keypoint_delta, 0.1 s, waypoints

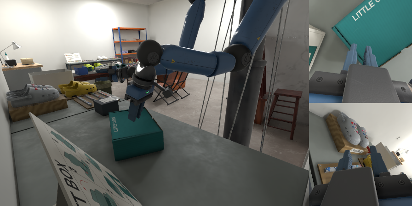R -369 168 1020, -100 4 -3, -5 -84 54, 42. L -81 232 515, -30 94 18, 49 -1 87, 19. Base. Camera 387, -2 34 94, 100 4 0

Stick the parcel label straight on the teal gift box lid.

R507510518501494486502486473 L487503493492500488503500497 B500500500
